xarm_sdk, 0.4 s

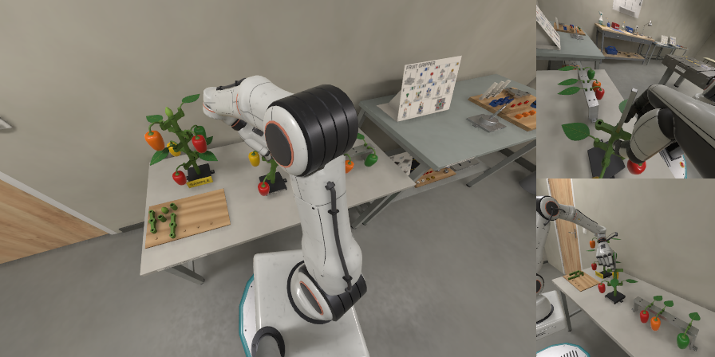R 561 78 268, 26 -22 -94, -54 -84 5, 27, tips 22 33 177, 22 101 178, 9 62 102, -14 57 90, -31 56 82. Base. Camera 16 150 801, 60 -6 -80, -9 -100 0
arm.set_servo_cartesian([560.6, 78.0, 268.4, 177.1, -19.3, -31.5])
arm.set_gripper_position(167)
arm.move_thumb(21.6, 33.0, 177.0)
arm.move_index(21.9, 100.6, 178.1)
arm.move_middle(8.9, 61.5, 101.5)
arm.move_ring(-13.8, 56.6, 89.6)
arm.move_little(-30.8, 55.5, 82.3)
base.move(0.0, 0.0, 0.0)

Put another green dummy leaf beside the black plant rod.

arm.set_servo_cartesian([533.3, 83.9, 299.8, 175.8, -17.9, -29.0])
arm.set_gripper_position(198)
arm.move_thumb(21.5, 29.6, 177.0)
arm.move_index(21.7, 103.0, 178.0)
arm.move_middle(8.9, 62.1, 105.6)
arm.move_ring(-13.9, 57.0, 94.2)
arm.move_little(-30.5, 56.4, 84.2)
